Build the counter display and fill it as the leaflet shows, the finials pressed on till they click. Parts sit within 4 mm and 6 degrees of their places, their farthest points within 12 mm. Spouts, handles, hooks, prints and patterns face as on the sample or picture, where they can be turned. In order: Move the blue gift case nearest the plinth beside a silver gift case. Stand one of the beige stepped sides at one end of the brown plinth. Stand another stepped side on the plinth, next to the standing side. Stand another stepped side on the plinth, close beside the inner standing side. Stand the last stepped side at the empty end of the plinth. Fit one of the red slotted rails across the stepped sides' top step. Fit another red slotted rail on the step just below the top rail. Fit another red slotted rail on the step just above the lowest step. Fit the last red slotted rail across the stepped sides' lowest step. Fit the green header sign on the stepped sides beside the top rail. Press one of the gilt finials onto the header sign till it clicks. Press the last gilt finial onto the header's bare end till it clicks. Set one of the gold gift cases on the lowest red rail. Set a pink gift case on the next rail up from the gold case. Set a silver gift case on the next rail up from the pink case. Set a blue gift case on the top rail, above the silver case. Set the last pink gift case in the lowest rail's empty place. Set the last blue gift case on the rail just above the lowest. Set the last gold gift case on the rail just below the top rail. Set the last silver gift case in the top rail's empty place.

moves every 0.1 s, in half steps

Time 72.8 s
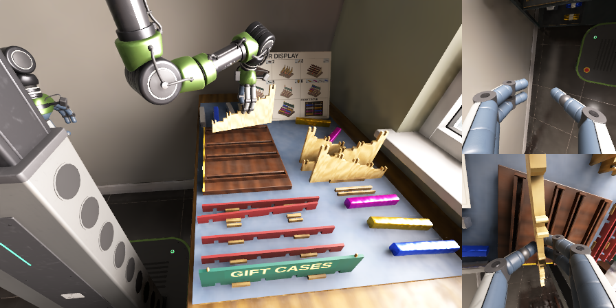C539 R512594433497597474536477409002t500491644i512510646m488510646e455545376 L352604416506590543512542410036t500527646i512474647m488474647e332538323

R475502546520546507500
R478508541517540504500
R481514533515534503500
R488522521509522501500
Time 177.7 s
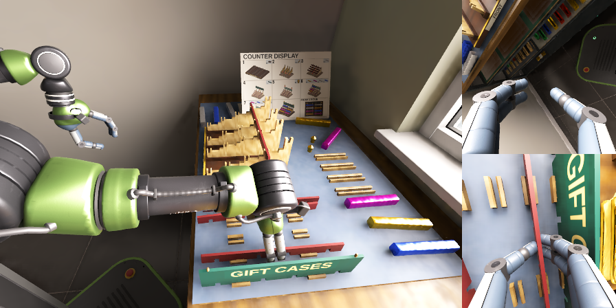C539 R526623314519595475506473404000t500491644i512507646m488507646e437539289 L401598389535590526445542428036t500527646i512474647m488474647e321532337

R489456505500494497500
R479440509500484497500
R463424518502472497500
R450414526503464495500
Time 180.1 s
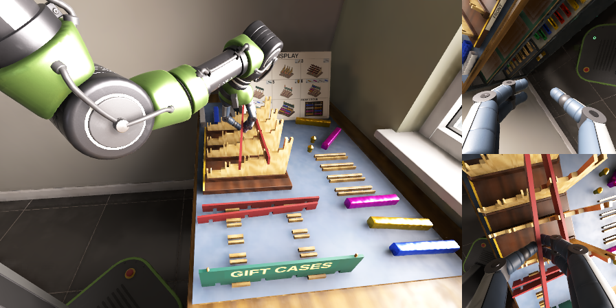C539 R508586390518597517598483490000t500491644i512507646m488507646e458533314 L401598389535590526445542428036t500527646i512474647m488474647e321532337

R502522604500468503500
R500526579500476503500
R498530548
R500530524500492500500
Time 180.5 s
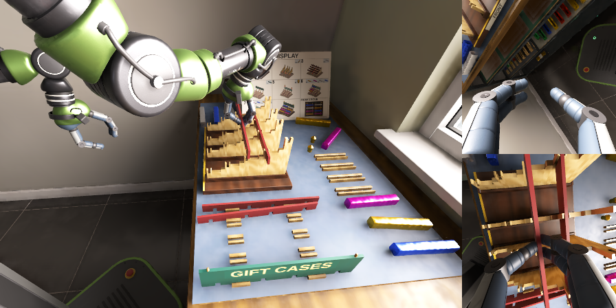C539 R508590405514597518599485506000t500491644i512507646m488507646e466526327 L401598389535590526445542428036t500527646i512474647m488474647e321532337

R499522509
hold
hold
Rt500530481
hold
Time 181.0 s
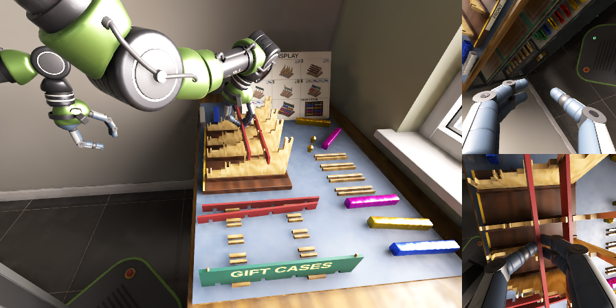C539 R508593407514597519599485507000t500491644i512507646m488507646e467524329 L401598389535590526445542428036t500527646i512474647m488474647e321532337

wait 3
R498498496
hold
hold
R500498497
hold
hold
R500500497501502498500
R501504498501502496500
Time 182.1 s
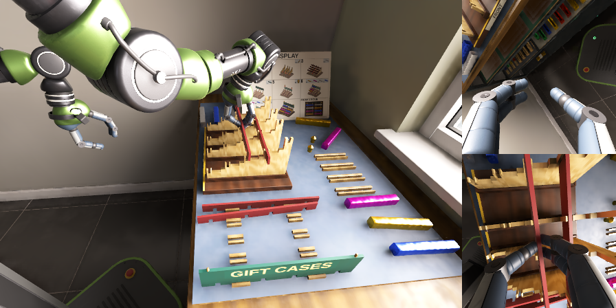C539 R508593407514597519599485507000t500491644i512507646m488507646e466525329 L401598389535590526445542428036t500527646i512474647m488474647e321532337

R500510500502504494500
R500512500
R498514499501502496500
R498514499
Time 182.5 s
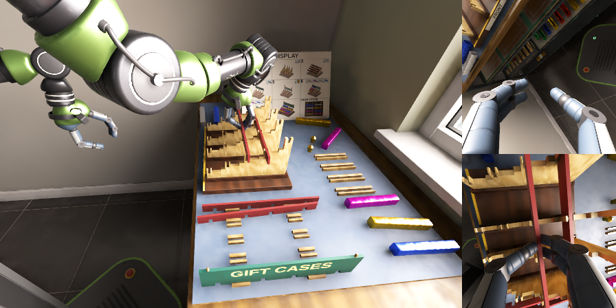C539 R509595407517597519598482505000t500491644i512507646m488507646e466525328 L401598389535590526445542428036t500527646i512474647m488474647e321532337

R498514499
R500514497
R500512497t500529482i500473484m500473483
R500514497
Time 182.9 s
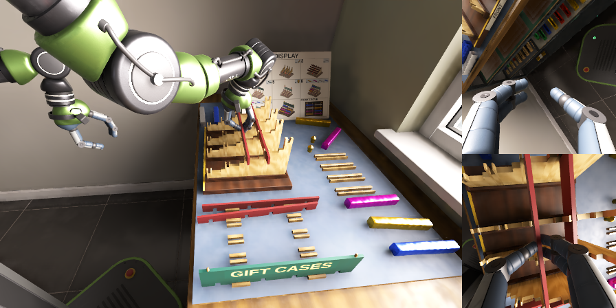C539 R509597407518597519598481505000t500491644i512507646m488507646e466525328 L401598389535590526445542428036t500527646i512474647m488474647e321532337

R500516497
R500516497
R500518497
R500518497
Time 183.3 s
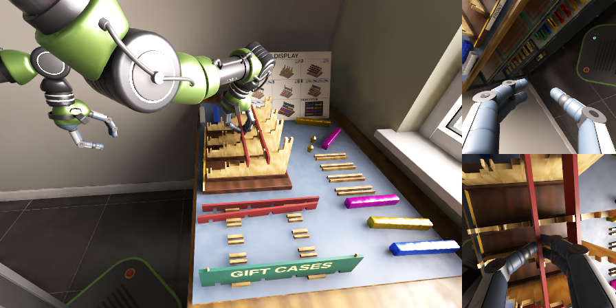C539 R508600407518597519598481505000t500491644i512507646m488507646e466525329 L401598389535590526445542428036t500527646i512474647m488474647e321532337

R500518497
R500516497
R500516497
R498516496
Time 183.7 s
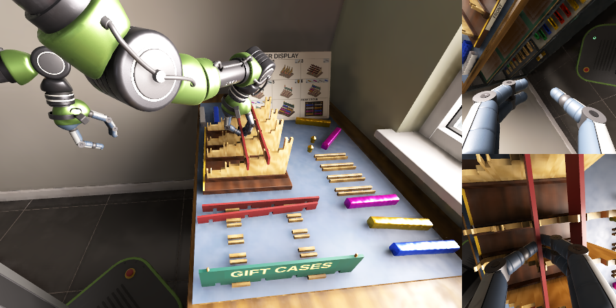C539 R509602407518597519598481505000t500491644i512507646m488507646e466525329 L401598389535590526445542428036t500527646i512474647m488474647e321532337

R499516494
R499514494
hold
hold
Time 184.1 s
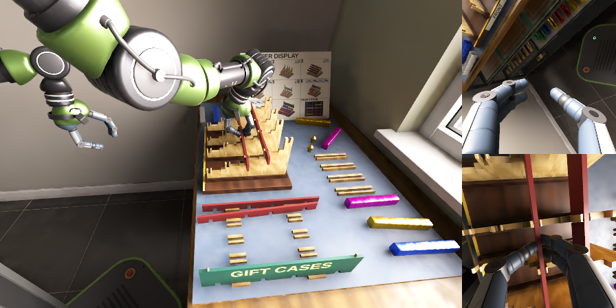C539 R509603406518596520598481505000t500491644i512507646m488507646e466524329 L400598389535590526445542428036t500527646i512474647m488474647e321532337

hold
R498510496499500502500
R500506497501500506500
R500500497500500510500
R500500497500500510500
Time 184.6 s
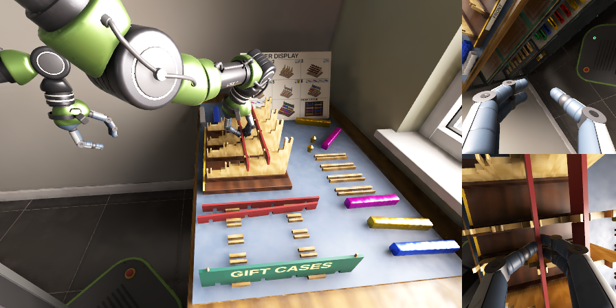C539 R509603406516597520598483505000t500491644i512507646m488507646e467524330 L401598389535590526445542428036t500527646i512474647m488474647e321532337

R500502497
R498506496502500504500
R498508496
R498512496
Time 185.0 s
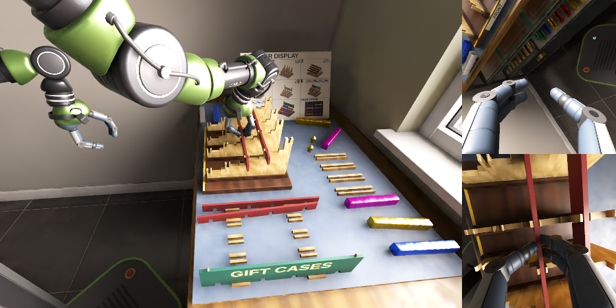C539 R509603406513597520599486505000t500491644i512507646m488507646e468523330 L401598389535590526445542428036t500527646i512474647m488474647e321532337

R498518496
R499520494
hold
Rt500531480i500474485m500475486
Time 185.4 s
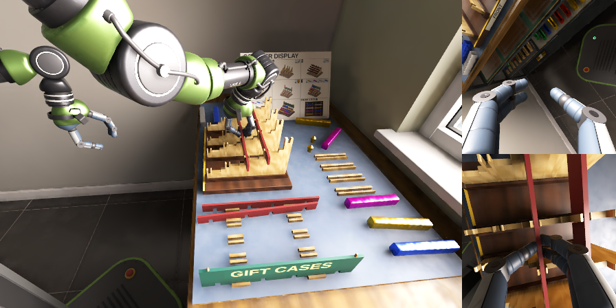C539 R509603406513597521599485505000t500491644i512507646m488507645e468523330 L400598388535590526445542428036t500527646i512474647m488474647e321532337

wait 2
R499516494
R500510497
R500506497500500500500
R500500497
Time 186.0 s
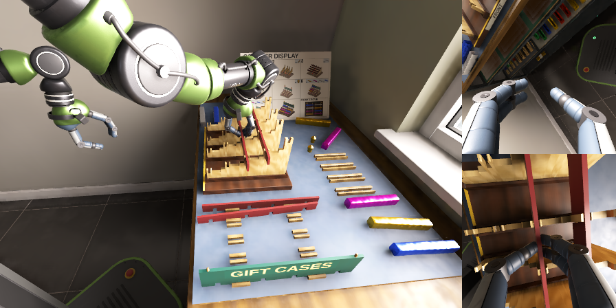C539 R508603406513597521599485505000t500492643i512507646m488508646e468523330 L400598389535590526445542428036t500527646i512474647m488474647e321532337

R500498497
R500500497
R500504497
R500506497
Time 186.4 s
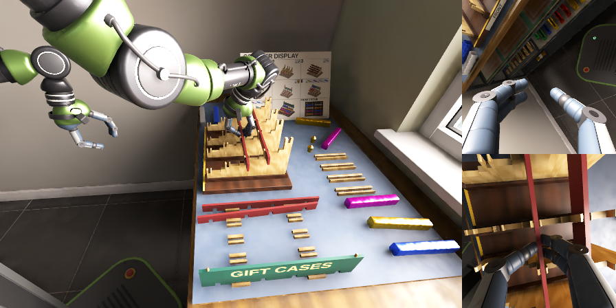C539 R509603406513597521599485505000t500492643i512507646m488508646e468524329 L401598389535590526445542428036t500527646i512474647m488474647e321532337

R500510497
R501514496
R501518496
hold
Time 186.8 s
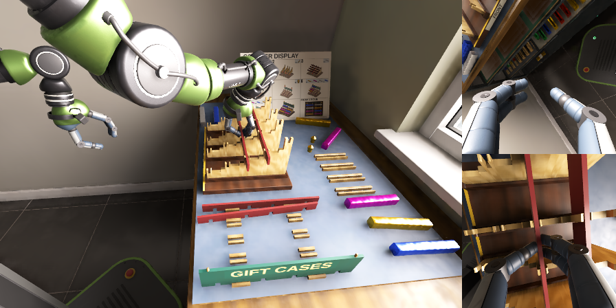C539 R509603406514597522599485505000t500492643i512508646m488508646e468523330 L400598389535590526445542428036t500527646i512474647m488474647e321532337

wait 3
R501514496
R500508497
R500504497
R500500497
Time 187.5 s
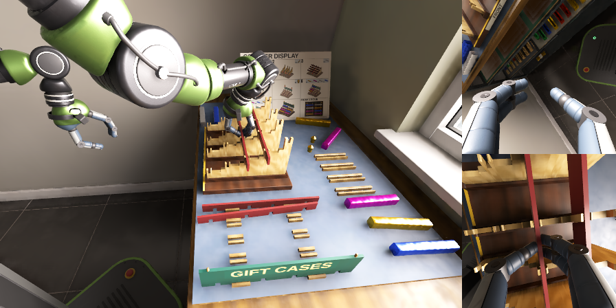C539 R509603406514597521599485505000t500492643i512508646m488508646e468524330 L400598389535590526445542428036t500527646i512474647m488474647e321532337

hold
R500502497
R500504497
R498508496
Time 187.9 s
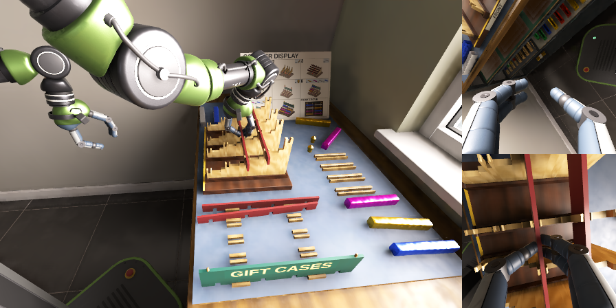C539 R509603406513597521599485505000t500492643i512508646m488508646e468524329 L401598389535590526445542428036t500527646i512474647m488474647e321532337

R498512496
R498516496
R499518494
hold
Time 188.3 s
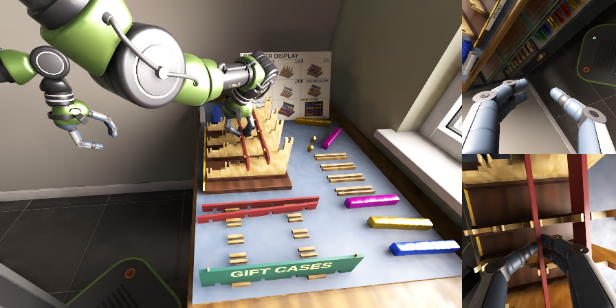C539 R508603406514597522599485505000t500492643i512508646m488508646e468524330 L400598389535590526445542428036t500527646i512474647m488474647e321532337

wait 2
R500516497
R500512497
R500506497
R500502497
R500498497
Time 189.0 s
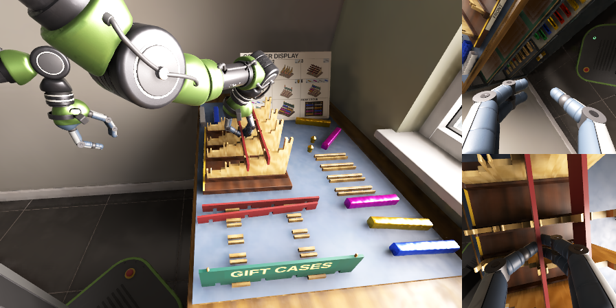C539 R508603406514597522599485505000t500492643i512508646m488508646e468524329 L400598389535590526445542428036t500527646i512474647m488474647e321532337

R500500497
R500502497
R500506497
R500510497
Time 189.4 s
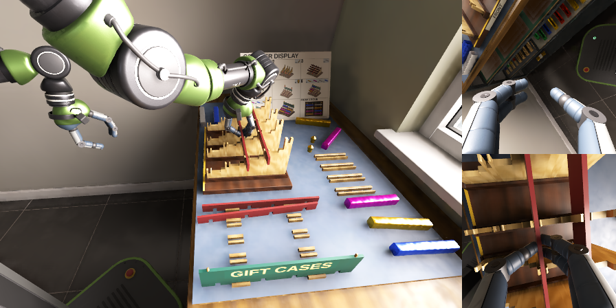C539 R508603406513597521599485505000t500492643i512508646m488508646e468524329 L401598389535590526445542428036t500527646i512474647m488474647e321532337

R498514496
R498518496499500502500
hold
hold
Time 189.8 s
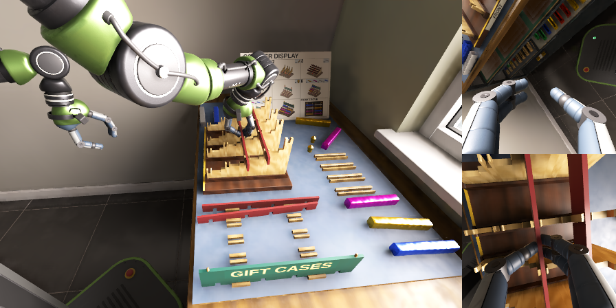C539 R508603406513597521599485505000t500492643i512508646m488508646e468523330 L400598388535590526445542428036t500527646i512474647m488474647e321532337

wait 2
R500510497
R500506497t500523487i500479490m500480490
R500504497t500508496i500492497m500493497
Rt500499500i500501500m500501500
Rt500498500i500502500m500502500
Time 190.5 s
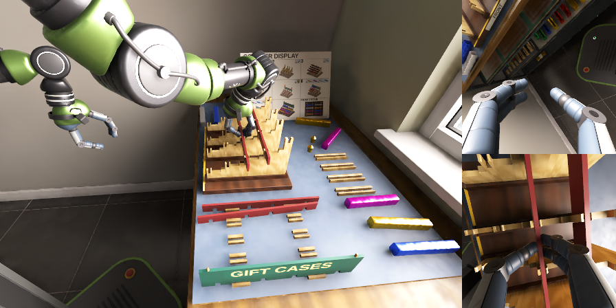C539 R509603406513597521599486505001t500491643i512509647m488509646e468524330 L401598389535590526445542428036t500527646i512474647m488474647e321532337

Rt500497500i500503500m500503500
Rt500497500i500503500m500503500
hold
hold
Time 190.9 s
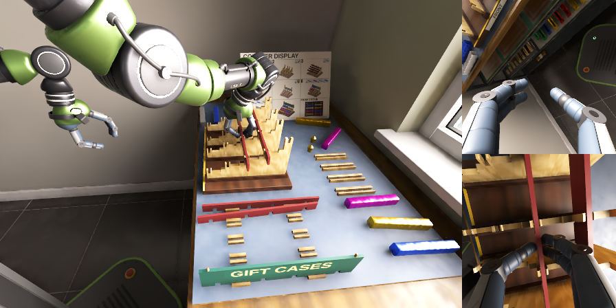C539 R509604406513597521599486505009t500487643i512512647m488513646e468524330 L401598389535590526445542428036t500527646i512474647m488474647e321532337

R497496498t500499501i500503500m500503500
R498488499t500498501i500503500
R500476497t500497502i500503500
R501460491500496497500
